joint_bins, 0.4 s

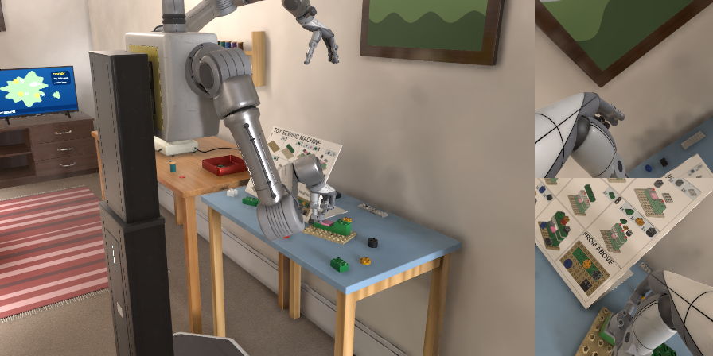R joints 7 25 -46 111 1 -66 37, 502 -115 44, 0 0 -100, 95 32 0, 14, tips 16 29 121, 18 70 123, 7 48 68, -11 47 60. L joints 110 51 -79 95 -99 79 -110, 622 44 555, 0 0 -100, -100 0 0, 104, tips 9 10 133, 25 -112 135, 6 -113 135, -11 -113 131. Torso joints 816. Base. Camera -512 -1299 687, 53 79 -31, 83 -56 -1

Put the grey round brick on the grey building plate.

127 127 128 123 127 133 128 1 128 128 128 128 128 128 128 128 128 128 128 128 128 128 128 127 128 128 128 255 128 128 128 128 128 128 128 128 128 128 128 128 128 128 128 128
